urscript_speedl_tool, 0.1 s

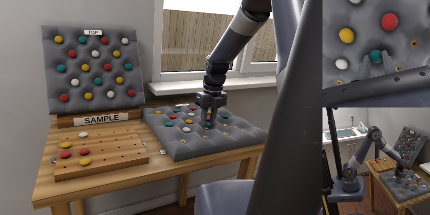R 195 328 688, -1 100 0, 93 1 37, 28. Base. Camera 359, 2 37 93, 100 -5 0

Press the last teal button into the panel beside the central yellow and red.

speedl(in_tool([0.000, 0.000, 0.000, 0.00, 0.00, 0.00]), a=5)
rq_move(206)
set_base([0.000, 0.000, 0.00])
